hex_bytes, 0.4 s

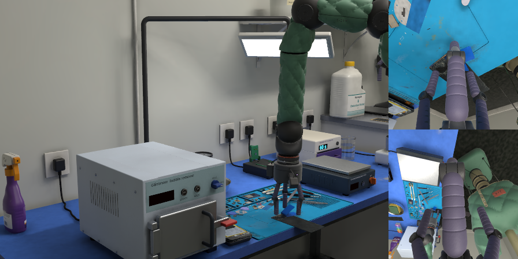R 690 162 1687, 0 100 0, 100 0 -9, 102. L 276 522 1424, 0 100 0, 89 0 46, 62. Camera 1307, 0 19 98, 100 1 0

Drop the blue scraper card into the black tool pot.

8008008008008008000007FC80379F800800800DA0
